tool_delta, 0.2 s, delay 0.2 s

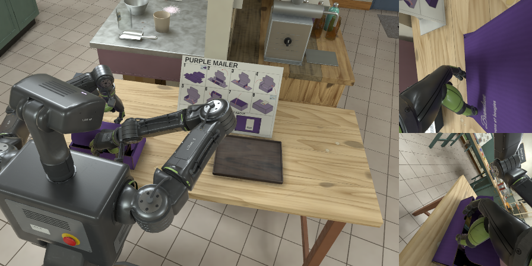R -292 961 859, -4 94 33, -99 -9 13, 55, tips 15 12 124, 24 81 125, 7 82 125, -10 40 66, -23 40 60. L -331 957 1036, -55 83 -9, -74 -53 -41, 81, tips 15 2 125, 26 -92 126, 6 -96 125, -10 -40 66, -22 -39 60. Base. Camera 1051, 3 70 71, 100 -5 0

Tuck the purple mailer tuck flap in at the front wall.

R480502487519494497501t500500500i500499500m500500501r500500500l501499500 L502501500500500501499t500500500i501502500m499500500r500500500l500500500 B500500500
